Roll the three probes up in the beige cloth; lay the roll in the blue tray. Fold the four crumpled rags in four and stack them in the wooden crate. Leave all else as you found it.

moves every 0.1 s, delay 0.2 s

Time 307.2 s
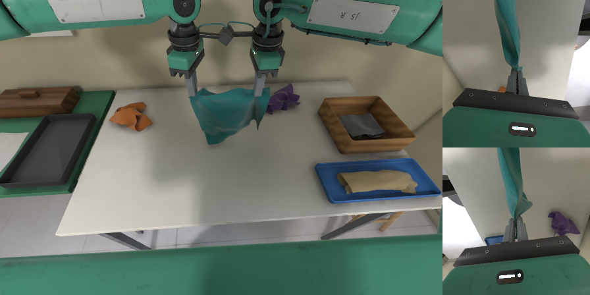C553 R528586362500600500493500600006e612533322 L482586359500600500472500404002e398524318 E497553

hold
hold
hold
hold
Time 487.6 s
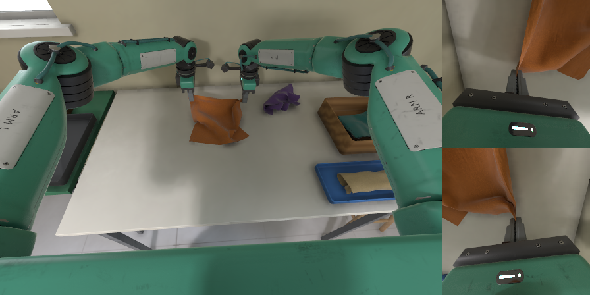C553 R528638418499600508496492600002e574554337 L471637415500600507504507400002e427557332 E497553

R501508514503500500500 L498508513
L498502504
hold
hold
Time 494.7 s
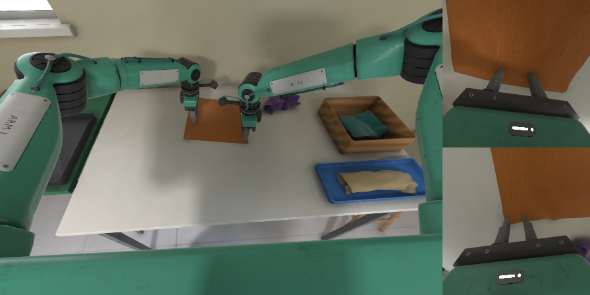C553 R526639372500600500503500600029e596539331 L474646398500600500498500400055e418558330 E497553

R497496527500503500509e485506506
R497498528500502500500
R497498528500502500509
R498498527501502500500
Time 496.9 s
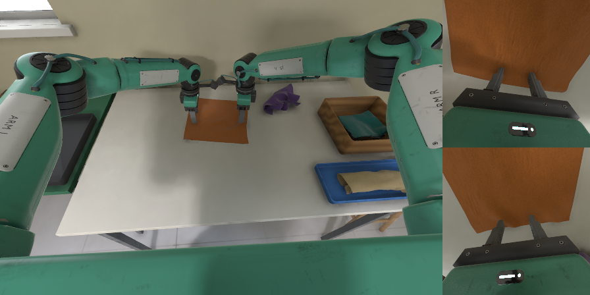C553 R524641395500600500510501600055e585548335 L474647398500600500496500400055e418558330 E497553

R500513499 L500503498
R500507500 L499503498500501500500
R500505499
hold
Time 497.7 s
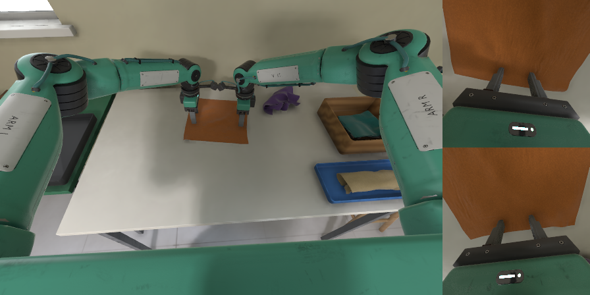C553 R524645396500600501510499600048e584551336 L474647398500600500494500400048e418558331 E497553

hold
R500505499500500500494 L499503500500500500494
hold
hold
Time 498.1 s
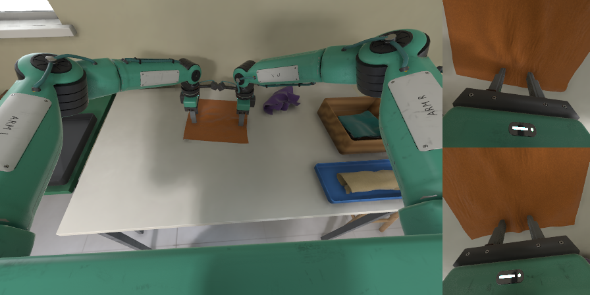C553 R524645396500600500510499600042e584551336 L474647398500600500494499400042e418558331 E497553

R500505499499500501494 L500503499501500500495
hold
R501505499500500500500
hold
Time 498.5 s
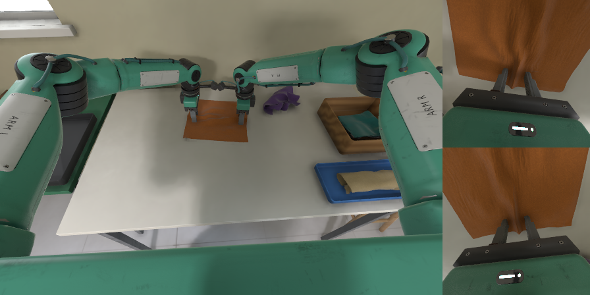C553 R524645396500600500510500600036e584551336 L474647398500600500494500400037e418558331 E497553

R500505498500500500494 L500503499500500499493
hold
hold
hold
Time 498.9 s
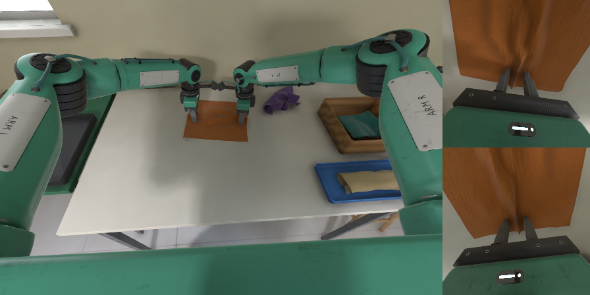C553 R524645396500600500510499600031e584551336 L474647398500600500495500400030e418558331 E497553

R501505499499500501494 L499503500500500500495
hold
R501505499500500500500
hold
R501505499500500500495 L500503499500500500494
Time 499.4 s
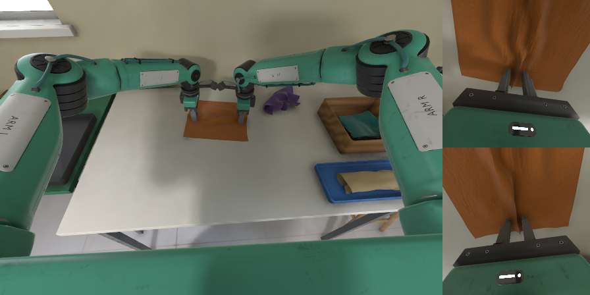C553 R524645396500600500510500600025e584551336 L474647398500600500494500400025e418558331 E497553

hold
hold
hold
R501505498500500500493 L500503499500500500493
hold
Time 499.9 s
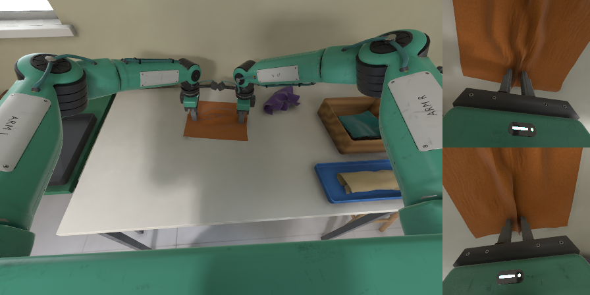C553 R524645396500600500509500600020e584551336 L474647398500600500495500400020e418558331 E497553

hold
hold
R501505499499500500495 L500503500500500500495
hold
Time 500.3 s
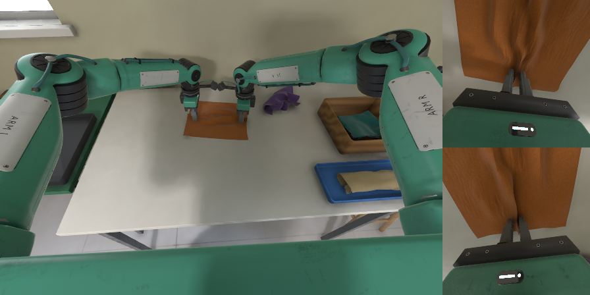C553 R524645396500600500509500600009e584551336 L474647398500600500495500400008e418558331 E497553

hold
hold
R501505499500500500495 L500503499500500500495
L500502499
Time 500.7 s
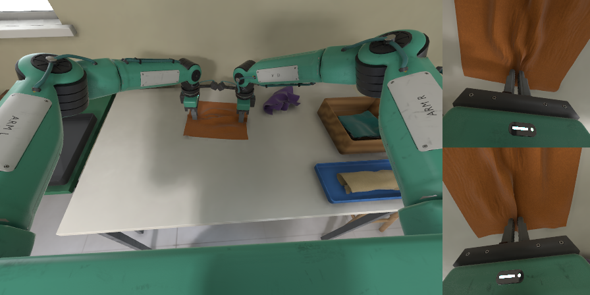C553 R524645396500600500509500600002e584551336 L474647398500600500495500400002e418558331 E497553

R500504499
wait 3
R501495498 L500493499
R501486499 L500484499e500490499
R500479499e500487499 L499477499e500486498
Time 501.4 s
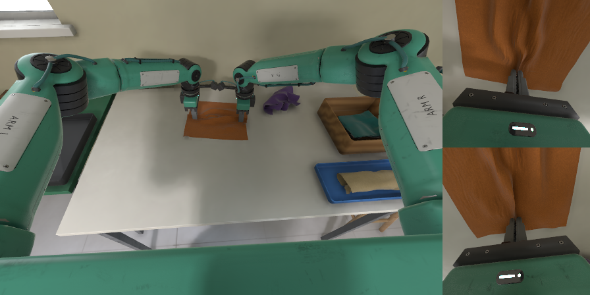C553 R524645395500600500509500600002e584550336 L474646398500600500495500400002e418558330 E497553

R500476498500499501500e500488499 L500475498
R500475498 L500475497
R501476500500498500500 L501476497
R502475501 L502475497500498499500
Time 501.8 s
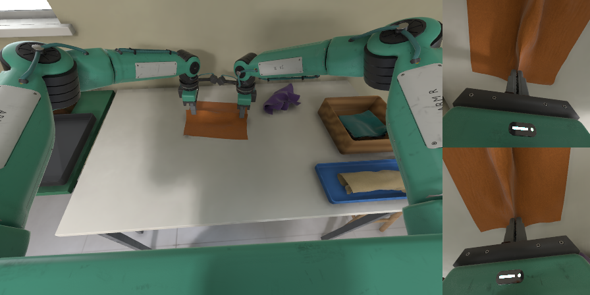C553 R524637395500600500509500600002e586544334 L474637398500600500495500400002e416551330 E497553

R503474500500497500500 L503474496500497500500
R504473500500496500500 L504472495500497500500e502486499
R505472500500495500500 L505472494500497500500e502485498
R505472501500496500500 L505472494500497500500e502486498
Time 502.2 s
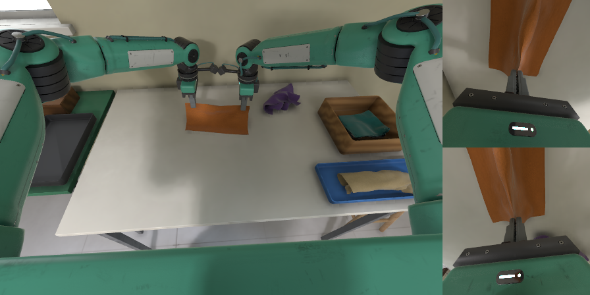C553 R526625395500600500504500600002e588539333 L476626396500600500498500400002e415545329 E497553

R505472501500496500500 L505473494500497500500e501487497
R504472501500496500500 L504472494500497500500
R504474501500496500500 L504474494500497500500
R503483500500497499500 L503483495500498500500
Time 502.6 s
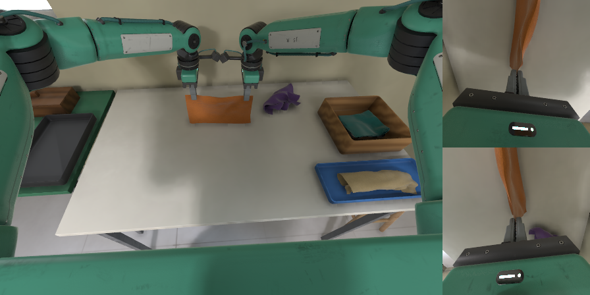C553 R527615396500600500499500600002e590533331 L477615395500600500502500400002e414538327 E497553

L501493498
hold
hold
hold
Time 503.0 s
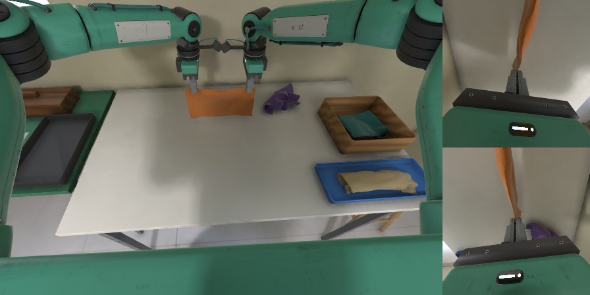C553 R528609397500600500495500600002e590532331 L478610394500600500504500400002e414536327 E497553

hold
L500499499
L500500500
hold
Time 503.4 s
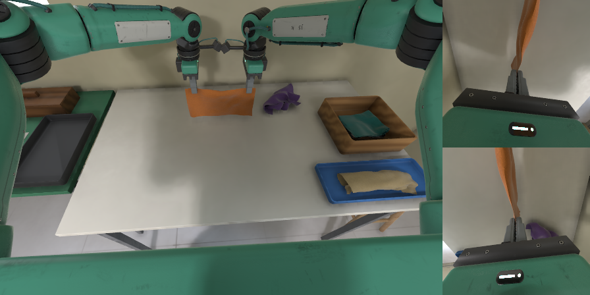C553 R528609396500600500495500600002e590532331 L478610394500600500504500400002e414536327 E497553

hold
R500499498
hold
hold
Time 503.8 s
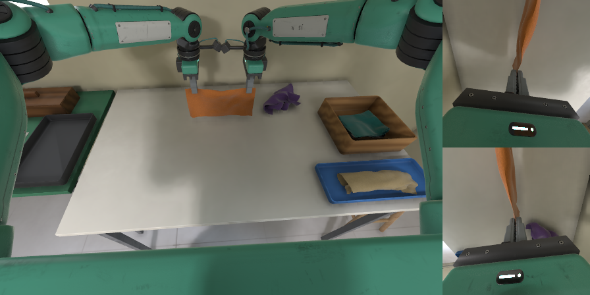C553 R528609396500600499495501600002e590532330 L478610394500600500504500400002e414536327 E497553

L500499499
hold
hold
hold
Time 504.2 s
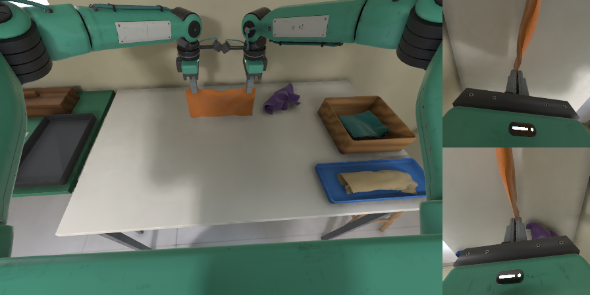C553 R528609396500600500495500600002e590532330 L478610394500600500504500400002e415536327 E497553

hold
hold
hold
hold
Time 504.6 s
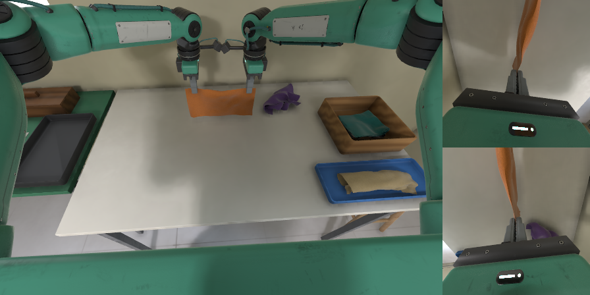C553 R528609396500600500495500600002e590532330 L478610394500600500504500400002e415536327 E497553

hold
hold
hold
hold
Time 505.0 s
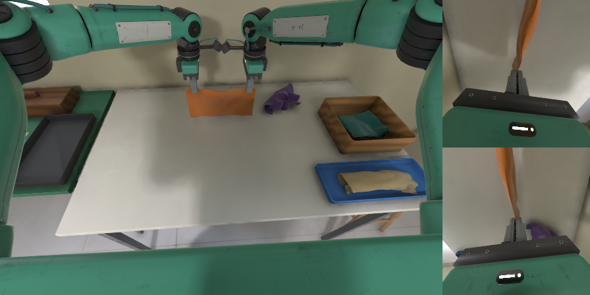C553 R528609396500600500495500600002e590532330 L478610394500600500504500400002e415536327 E497553

hold
R500500498 L500500498
R501506493 L500506493
R501513487 L500513487
R501516483 L501517483
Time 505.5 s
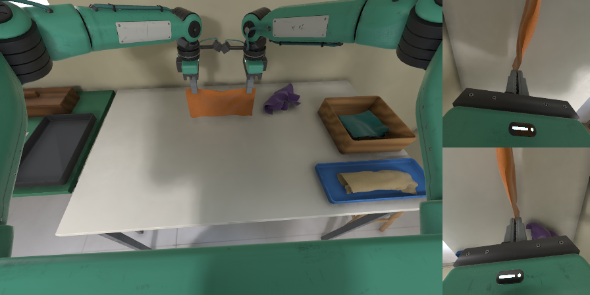C553 R528610395500600499495501600002e591532330 L478611393500600500504500400002e414536327 E497553

R500517481 L501517482e495503499
R501517479 L501517479
R502517477e508503498 L501517477
R501517475500500501500e507501498 L501518475
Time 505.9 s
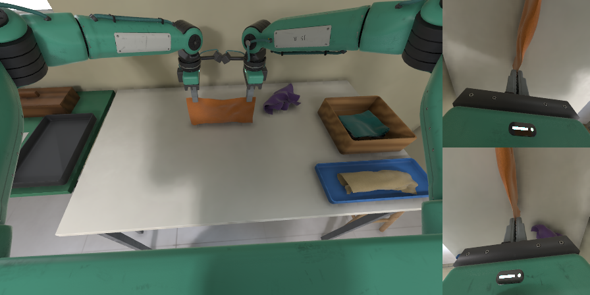C553 R529617389500600500495500600002e595533329 L479618387500600500504500400002e410537326 E497553

R501517474 L501518474
R501517474 L501518474
R501517475 L501517475
R501517476 L501517476
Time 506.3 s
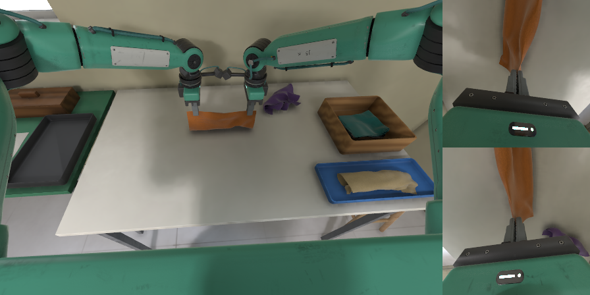C553 R529625379500600500495500600002e599533328 L479626377500600500504500400002e406538325 E497553

R501516476 L501516476e497505500
R501515476 L501515476e498503500
R501514476 L501514477e498503500
R501514477 L501516477e498504500
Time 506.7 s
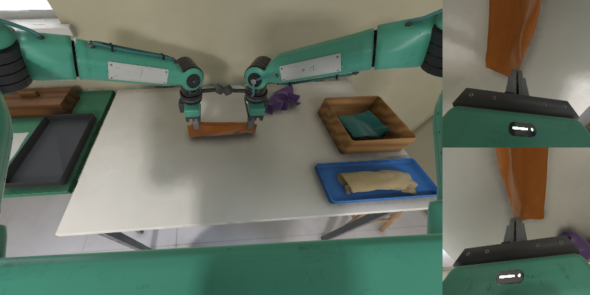C553 R530632369500600500495500600002e602535327 L480633367500600500504500400002e404540324 E497553

R501515476 L501516476
R502516474e507514500 L502516475
R502515474e509519500 L501515475
R501509483e506513500 L501510483
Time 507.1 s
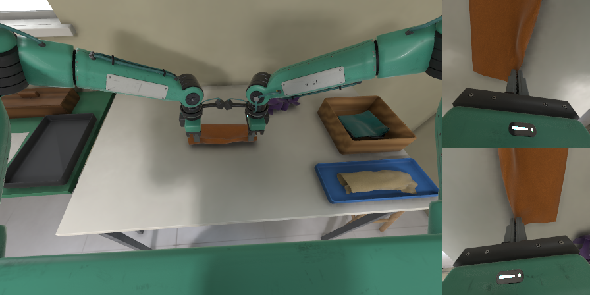C553 R530639360500600500495500600002e604537327 L480640357500600500504500400002e403541325 E497553

Re500506501 L500503493
hold
L499499500500499500500
hold
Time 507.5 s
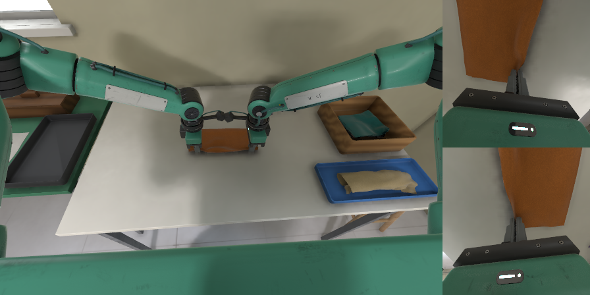C553 R530643354500600500495500600002e606540327 L480643352500600500504500400002e403542325 E497553

L500499499
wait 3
R500499500
hold
hold
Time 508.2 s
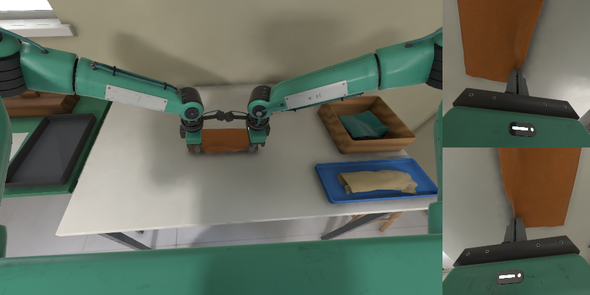C553 R530642354500600500495500600002e606540327 L480643352500600500505500400002e403542325 E497553

hold
R499500496501500500512 L500499496500500500513
R500499493501500500524 L500500492500500500524
R500499491 L500500491
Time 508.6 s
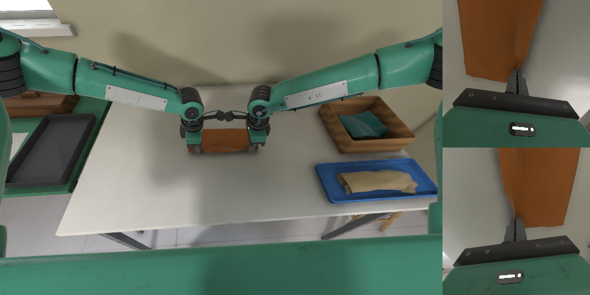C553 R530643353500600500495500600024e606540327 L480643351500600500505500400017e403542325 E497553

R500499492500500500511 L500499492500500500512
R500499492 L500499493
R501497493 L500496493
R500484493 L500484493
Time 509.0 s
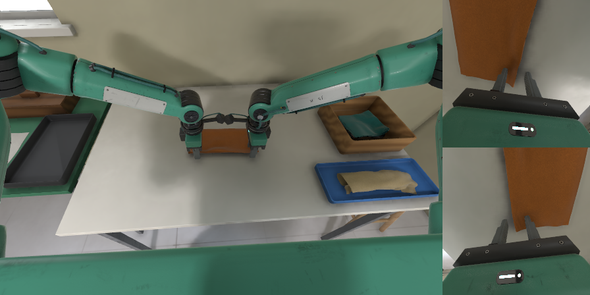C553 R530642350500600500495500600037e606540326 L480644348500600500505500400038e402542324 E497553

R500472494 L501472494
R500477496 L500477496
R500491498500500500503 L500491497500500500503
L500499500
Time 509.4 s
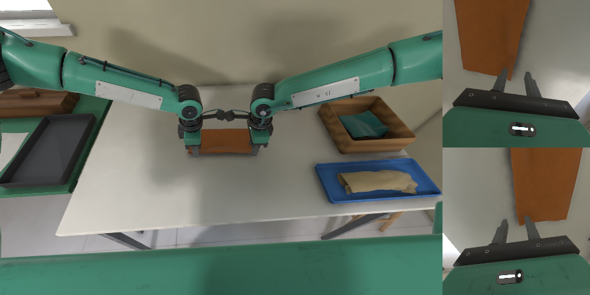C553 R531634349500600500495500600037e609536325 L481635346500600500505500400039e400537323 E497553

hold
hold
hold
R497498501500507500500 L496495500501500495500e489500495
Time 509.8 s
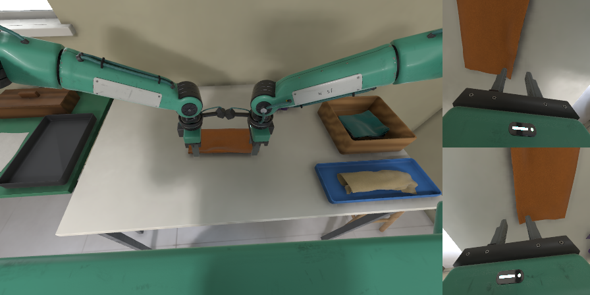C553 R530635349500600500495500600040e609536324 L481635346500600500505500400041e400537323 E497553

R493497504500514500500 L493491503501500490500
R491496505500516499503 L490488505501500488500
R491496505500516499504 L491488504501500488500
R491496505500517500500e490497504 L492488504501500488500
